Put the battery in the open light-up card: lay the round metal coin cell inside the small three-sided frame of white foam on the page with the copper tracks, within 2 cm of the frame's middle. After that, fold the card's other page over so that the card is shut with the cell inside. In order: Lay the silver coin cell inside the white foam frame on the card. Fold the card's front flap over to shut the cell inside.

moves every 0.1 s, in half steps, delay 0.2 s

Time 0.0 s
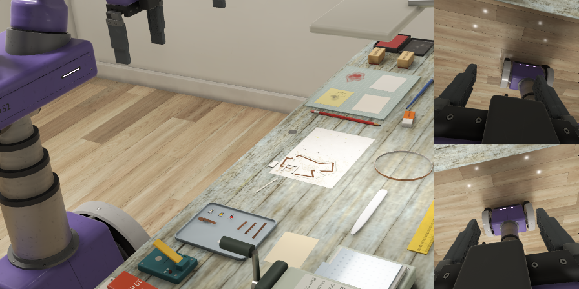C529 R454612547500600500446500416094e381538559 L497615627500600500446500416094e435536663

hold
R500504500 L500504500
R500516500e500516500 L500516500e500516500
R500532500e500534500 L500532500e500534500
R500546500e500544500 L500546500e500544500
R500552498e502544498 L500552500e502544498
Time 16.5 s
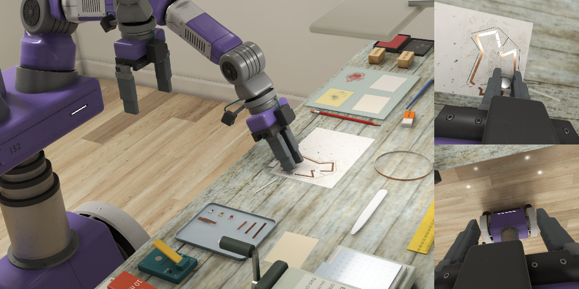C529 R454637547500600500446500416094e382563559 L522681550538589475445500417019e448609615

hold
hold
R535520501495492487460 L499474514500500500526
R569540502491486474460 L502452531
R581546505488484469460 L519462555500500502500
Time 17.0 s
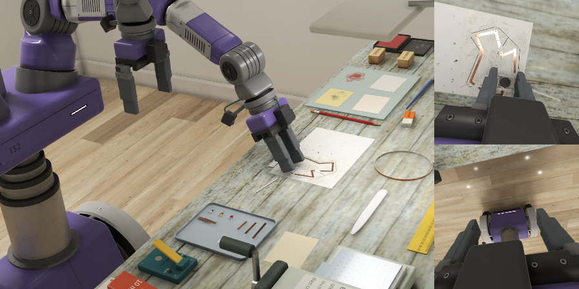C529 R455637547502600499447500415094e382563559 L522681551538589475445500417037e448609615

R583544505488484469500 L535488575501500504500
R585544505488482469460 L546498583501500504500
R583544505489482467460 L548500586501500504500
R581542505489484467460 L546500585501500504500
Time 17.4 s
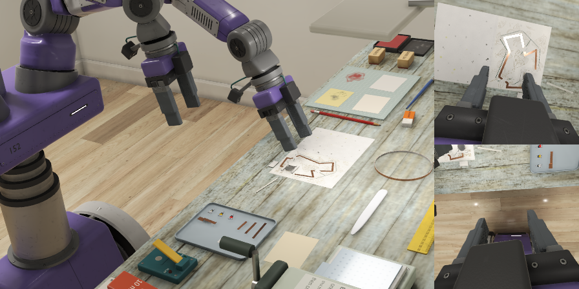C529 R473647548524597493458504409058e387567560 L527674564536590475445499417056e450599623

R581542505489484467470 L546502583501500504500
R583542505489482467500 L539514569
R581542505488482469500 L528524553500500502500
R580542507488482469500 L515518528500500502500
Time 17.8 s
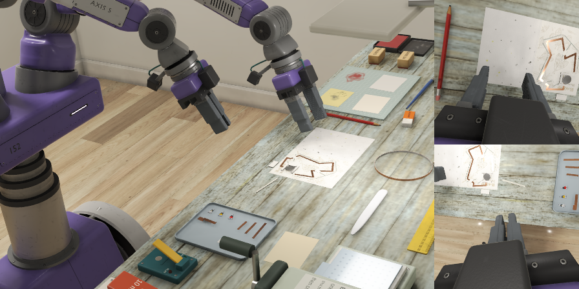C529 R491657549548587490471504404004e394573561 L537674583534591476445498417056e456600634

R578544506488484469500
R565552503491488476500
R551558502495492483500
R535560499498496489500
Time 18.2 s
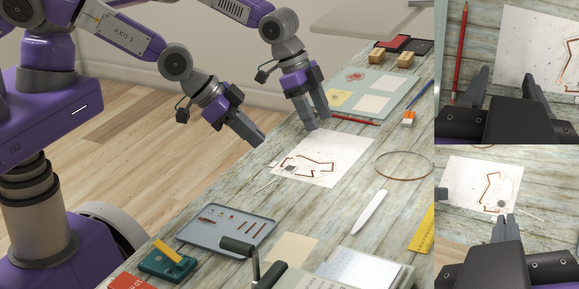C529 R508667551566574490484501401003e403585563 L540677588532591475444497417056e458604638

R523556497
R511540498 L500500500
R504522501
R502508500
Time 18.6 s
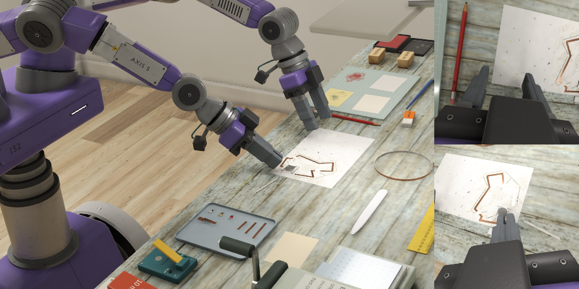C529 R515679550571570491487500401003e409598564 L540677588533591475445497417056e458604638

hold
hold
L500514500
L500524500
R498504500 L498522500
